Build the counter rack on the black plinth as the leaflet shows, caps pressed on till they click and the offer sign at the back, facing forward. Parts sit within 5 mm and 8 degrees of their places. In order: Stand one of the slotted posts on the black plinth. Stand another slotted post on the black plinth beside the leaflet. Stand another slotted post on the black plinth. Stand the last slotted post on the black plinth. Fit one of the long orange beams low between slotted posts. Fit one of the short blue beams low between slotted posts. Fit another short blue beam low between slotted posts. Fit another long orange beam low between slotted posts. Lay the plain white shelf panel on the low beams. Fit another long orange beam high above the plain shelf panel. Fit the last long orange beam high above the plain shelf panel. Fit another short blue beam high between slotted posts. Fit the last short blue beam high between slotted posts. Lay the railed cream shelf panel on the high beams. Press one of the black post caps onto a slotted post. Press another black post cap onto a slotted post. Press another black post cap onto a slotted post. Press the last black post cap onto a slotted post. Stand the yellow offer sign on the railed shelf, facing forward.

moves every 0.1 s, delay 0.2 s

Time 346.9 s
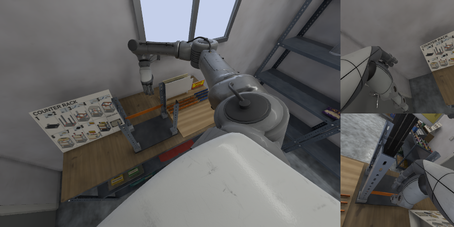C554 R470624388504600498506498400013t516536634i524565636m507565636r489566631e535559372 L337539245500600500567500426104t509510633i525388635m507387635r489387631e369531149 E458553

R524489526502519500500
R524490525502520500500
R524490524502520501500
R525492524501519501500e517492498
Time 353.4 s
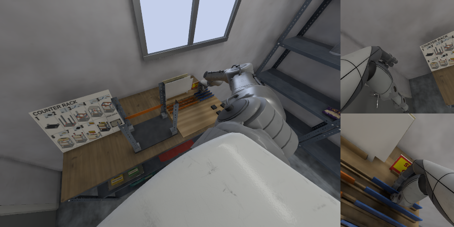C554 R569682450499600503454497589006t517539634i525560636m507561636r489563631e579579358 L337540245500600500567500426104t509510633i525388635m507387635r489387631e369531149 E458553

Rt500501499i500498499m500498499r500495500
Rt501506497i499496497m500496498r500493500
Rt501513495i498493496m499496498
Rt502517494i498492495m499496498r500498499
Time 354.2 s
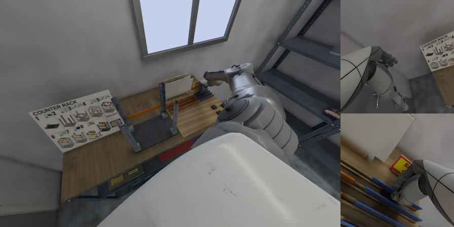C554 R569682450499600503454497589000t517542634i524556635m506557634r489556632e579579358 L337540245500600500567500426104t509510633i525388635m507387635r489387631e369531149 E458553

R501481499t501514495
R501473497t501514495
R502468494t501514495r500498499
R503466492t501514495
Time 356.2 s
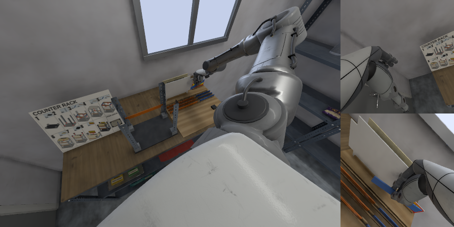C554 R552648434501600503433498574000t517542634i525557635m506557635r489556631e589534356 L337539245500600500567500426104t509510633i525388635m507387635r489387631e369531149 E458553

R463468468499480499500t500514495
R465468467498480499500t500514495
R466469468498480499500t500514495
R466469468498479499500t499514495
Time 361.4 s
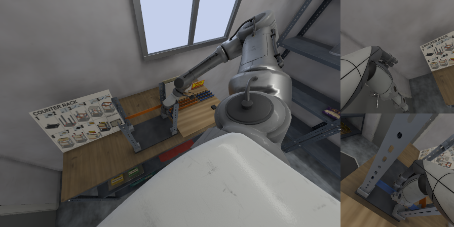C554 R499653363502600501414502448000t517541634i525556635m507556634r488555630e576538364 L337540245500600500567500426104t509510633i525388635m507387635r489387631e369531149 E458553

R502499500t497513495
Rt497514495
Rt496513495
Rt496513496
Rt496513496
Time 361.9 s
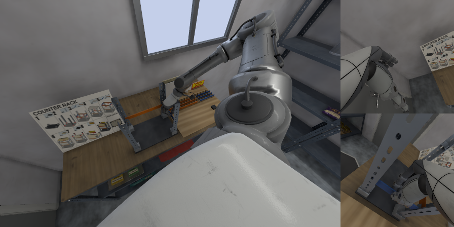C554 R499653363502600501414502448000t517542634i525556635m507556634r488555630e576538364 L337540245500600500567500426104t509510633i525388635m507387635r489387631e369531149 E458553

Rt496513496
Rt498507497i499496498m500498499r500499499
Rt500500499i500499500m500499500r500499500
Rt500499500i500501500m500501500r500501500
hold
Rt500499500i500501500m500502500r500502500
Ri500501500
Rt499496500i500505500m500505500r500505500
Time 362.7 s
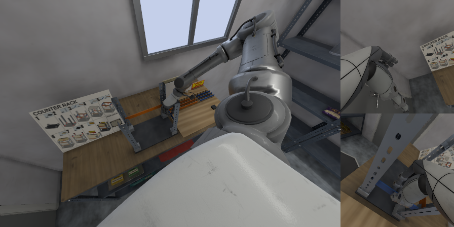C554 R499653363502600501414502448002t517539634i525558636m507557634r488556631e576538364 L337540245500600500567500426104t509510633i525388635m507387635r489387631e369531149 E458553

Rt499495500i500509499m500507500r500509500
Rt499497500i500507500m500506501
Rr500505501
R501496499
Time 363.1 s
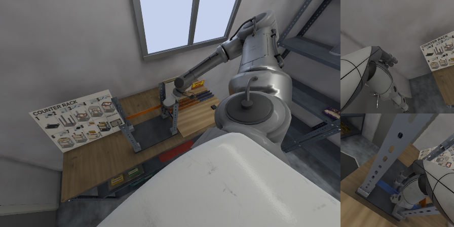C554 R499653363502600500414502448013t516535634i525565635m507564634r488563631e576538364 L337540245500600500567500426104t509510633i525388635m507387635r489387631e369531149 E458553

R501491499m499501500
R500484499
R498479498
R497476497
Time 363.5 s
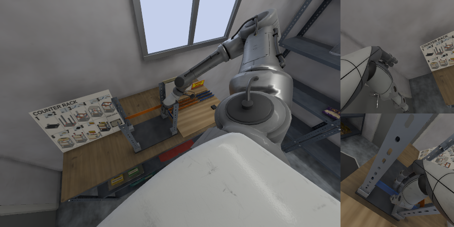C554 R499651363502600500414502448015t516535634i525567635m507566635r488566631e577538363 L337540245500600500567500426104t509510633i525388635m507387635r489387631e369531149 E458553

R496475496
R496480497
hold
R500497499500499500500
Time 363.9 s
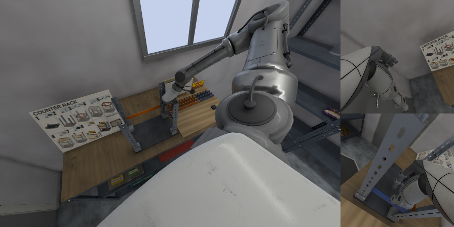C554 R498641362502600501414502448015t516535634i525567635m506566635r488566631e580533361 L337540245500600500567500426104t509510633i525388635m507387635r489387631e369531149 E458553

hold
hold
R505501503e498499501
R511503508
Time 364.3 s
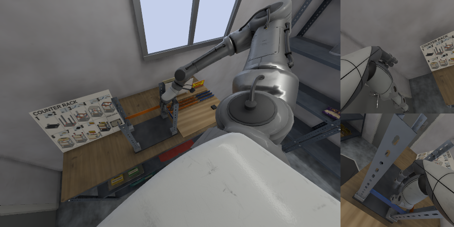C554 R497640362502600501415502448015t516535634i525567635m506566635r488566631e580532361 L337540245500600500567500426104t509510633i525388635m507387635r489387631e369531149 E458553

R521506514500498501500
R530509519500495501500
R536508521500493500500
R537505520500492500500
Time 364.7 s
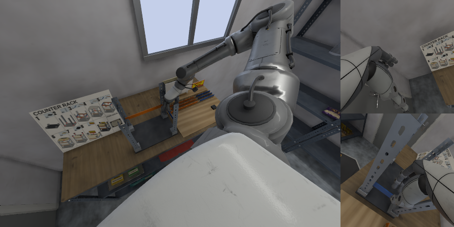C554 R503642366501600501416501446015t516535634i525567635m506566635r488566631e582532360 L337540245500600500567500426104t509510633i525388635m507387635r489387631e369531149 E458553

R531503517500493499500
R524502513500495499500
R513501506
R505500501500499499500
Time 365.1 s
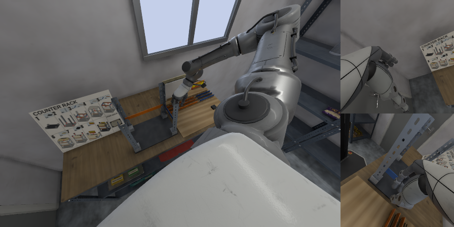C554 R515644373501600501421501439015t516535634i525567635m506566635r488566631e586534358 L337540245500600500567500426104t509510633i525388635m507387635r489387631e369531149 E458553

R500499499
hold
hold
hold
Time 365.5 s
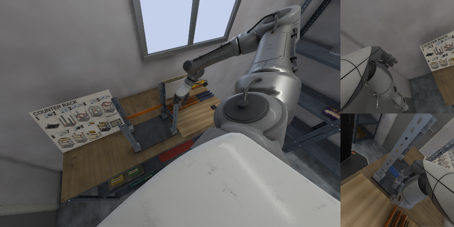C554 R518645375502600501423502436015t516535634i525567635m506566635r488566631e587535358 L337540245500600500567500426104t509510633i525388635m507387635r489387631e369531149 E458553

B498498500
R501499499 B491492500
B481484500
B470475501
B461468501
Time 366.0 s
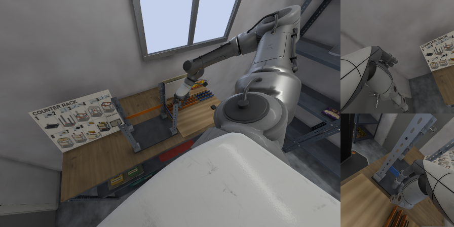C554 R519645375502600501423502436015t516535634i525567635m506566635r488566631e588534357 L337540245501600500567500426104t509510633i525388635m507387635r489387631e370531149 E458553

B455462500
B451459500
B449457500
B450458500
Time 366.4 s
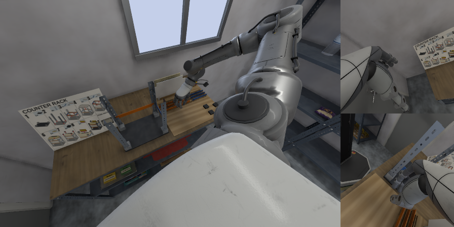C554 R519644375502600501423502437015t516535634i525567635m506566635r488566631e588534357 L338539245500600500567500426104t509510633i525388635m507387635r489387631e370530148 E458553

B453459500
B458464501
B466471500
B475479500
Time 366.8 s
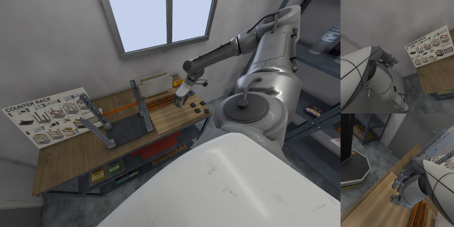C554 R518645375502600501423502436015t516535634i525567635m506566635r488566631e586535358 L337540245500600500567500426104t509510633i525388635m507387635r489387631e368531149 E458553

B485488500
hold
hold
hold
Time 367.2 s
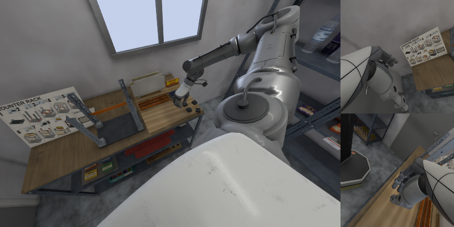C554 R517645376501600501423501436015t516535634i525567635m506566635r488566631e584535358 L336539246500600500567500426104t509510633i525388635m507387635r489387631e366532150 E458553

hold
hold
hold
hold
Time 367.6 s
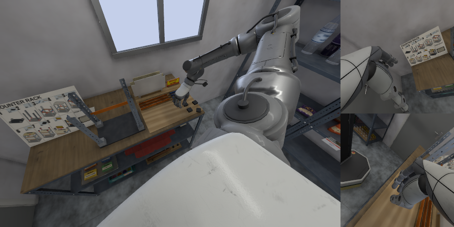C554 R519645375502600501423502437015t516535634i525567635m506566635r488566631e588535358 L337540246501600500567500426104t509510633i525388635m507387635r489387631e370531149 E458553

hold
hold
hold
E501500
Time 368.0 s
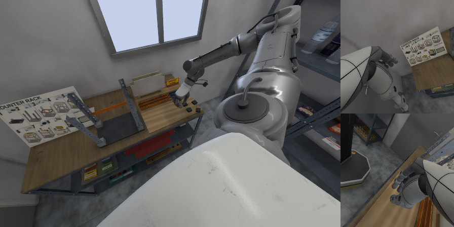C554 R518645376502600501423502437015t516535634i525567635m506566635r488566631e586535358 L337540245500600500567500426104t509510633i525388635m507387635r489387631e368531149 E458553

E516495
E542487
E567479
E575476
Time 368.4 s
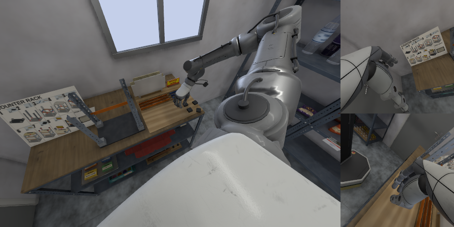C554 R519645375502600501423502437015t516535634i525567635m506566635r488566631e588535357 L337540246500600500567500426104t509510633i525388635m507387635r489387631e369531149 E458553

E560480
hold
hold
hold
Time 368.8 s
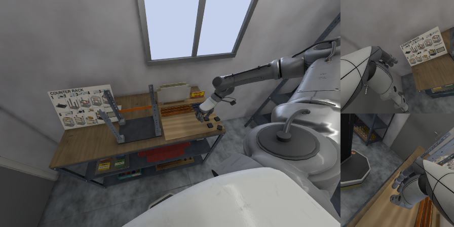C549 R558647363502600500408502460015t516535634i525567635m506566635r488566631e619536327 L347542289500600500544500410104t509510633i525388635m507387635r489387631e351533187 E474548

hold
hold
hold
R500499508500504499500
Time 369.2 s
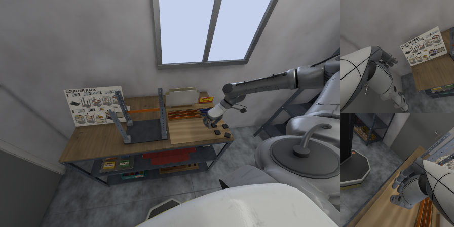C548 R565647360502600500406502465015t516535634i525567635m506566635r488566631e624537321 L351542296500600500539500408104t509510633i525388635m507387635r489387631e349533195 E477547

R500498518500508498500t500501500i500498500m500499500r500499500
R499498527501513496500t500504499i499497499
R500498532501516495500t500501500i500499500
R501498534502518495500
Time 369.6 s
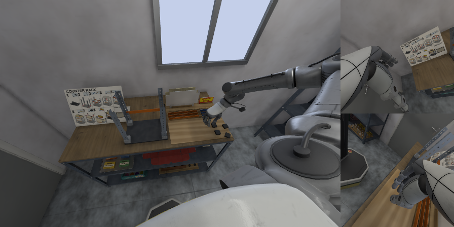C548 R565647363503600500405503470015t516535634i525566636m506566635r488566631e623537322 L351542297500600500539500408104t509510633i525388635m507387635r489387631e349533195 E477547

R501499533502519496500
R502499531503519496500e491500510
R503499531503520496500e490498510
R504499530503520497500e490498510
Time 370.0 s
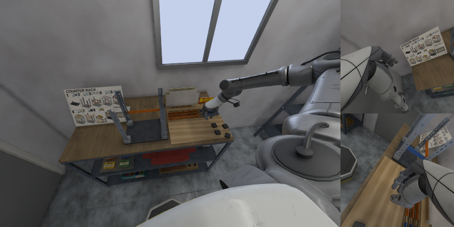C548 R565647377510600499401510494013t516536634i525565636m506565635r488565631e620538325 L351542296500600500539500408104t509510633i525388635m507387635r489387631e349533195 E477547

R505500529504520498500e490498510
R505501528504519498500e490497509
R505501528504519498500
R507501527504520499500
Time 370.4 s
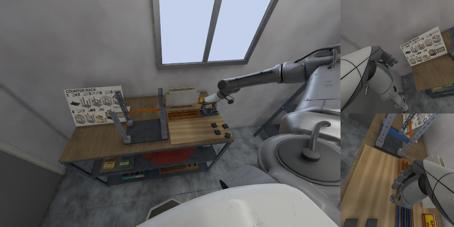C548 R567647391514599499404514526013t516536634i525565636m506565635r488565631e616537329 L351542296500600500539500408104t509510633i525388635m507387635r489387631e349533195 E477547

R507502527505520499500
R509503527505520500500
R510503527505519500500
R512504526504520501500e489505510
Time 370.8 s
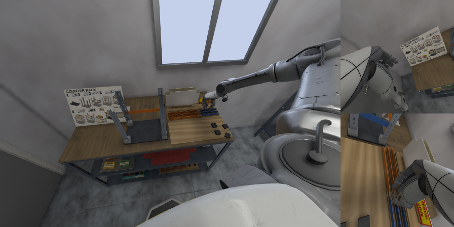C548 R569648403516599499416514552013t516536634i525565636m506565635r488565631e612536332 L351542296500600500539500408104t509510633i525388635m507387635r489387631e349533195 E477547

R512505525504519502500e498515504
R514509524504519502500e506528499
R515511524504519503500e506533499
R517514523504520503500e507537498
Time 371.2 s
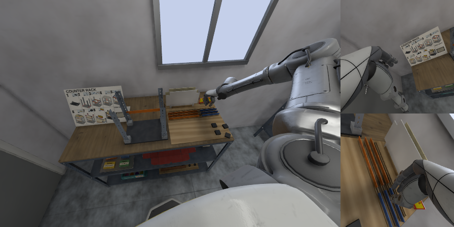C548 R573650414514599500433510573013t516536634i525565636m506565635r488565631e609538335 L351542296500600500539500408104t509510633i525388635m507387635r489387631e350533194 E477547

R517515522504520504500e505539497
R517520520504520505500e503542497
R515525517504519505500e499542498
R513528515503518505500e496543497
